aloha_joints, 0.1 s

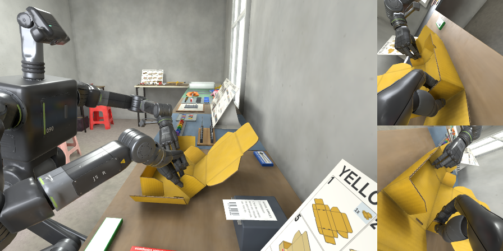R joints 65 47 -56 104 77 -53 -48, 560 -125 60, 50 5 -86, 7 99 10, 0, tips 13 41 123, 22 52 125, 6 54 124, -10 43 56, -22 42 51. L joints 73 51 -71 109 85 -50 -39, 495 114 26, 29 -5 -95, -8 99 -8, 0, tips 13 -42 123, 24 -52 125, 7 -54 125, -10 -43 56, -22 -42 51. Torso joints 191. Base. Camera 631 -732 421, -7 96 -28, 100 7 0
[1.278, 0.892, -1.244, 1.906, 1.480, -0.877, -0.674, 0.00, 0.013, -0.042, 0.123, 0.024, -0.052, 0.125, 0.007, -0.054, 0.125, -0.010, -0.043, 0.056, -0.022, -0.042, 0.051, 1.143, 0.812, -0.973, 1.818, 1.338, -0.921, -0.830, 0.00, 0.013, 0.041, 0.123, 0.022, 0.052, 0.125, 0.006, 0.054, 0.124, -0.010, 0.043, 0.056, -0.022, 0.042, 0.051, 0.191, 0.000, 0.000, 0.000]

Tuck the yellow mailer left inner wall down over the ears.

[1.233, 0.930, -1.251, 1.985, 1.322, -0.782, -0.639, 0.00, 0.020, -0.074, 0.105, 0.019, -0.033, 0.116, 0.004, -0.037, 0.114, -0.010, -0.042, 0.056, -0.021, -0.041, 0.051, 1.030, 0.875, -0.978, 1.938, 1.172, -0.780, -0.792, 0.00, 0.020, 0.074, 0.105, 0.019, 0.033, 0.116, 0.005, 0.037, 0.115, -0.010, 0.043, 0.056, -0.021, 0.041, 0.051, 0.190, 0.000, 0.000, 0.000]
